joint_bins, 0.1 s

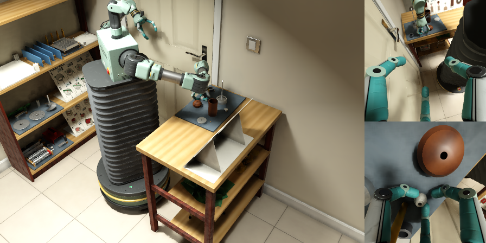R joints 74 38 -94 102 -134 95 98, 475 -177 830, 0 0 -100, -49 87 0, 28, tips 0 -22 133, 18 10 132, -19 11 132. L joints 5 66 35 136 -92 106 -120, 301 276 1131, 26 -72 -64, -79 -54 29, 90, tips 0 53 147, 46 -26 147, -46 -26 147. Torso joints 387. Base. Camera -384 -1853 2183, 31 71 -63, 91 -41 -2

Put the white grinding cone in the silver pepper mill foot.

129 128 128 129 128 129 128 18 128 129 128 127 127 128 129 128 128 128 128 128 128 128 128 128 161 128 128 128 128 128 128 128 128 128 128 128 128 128
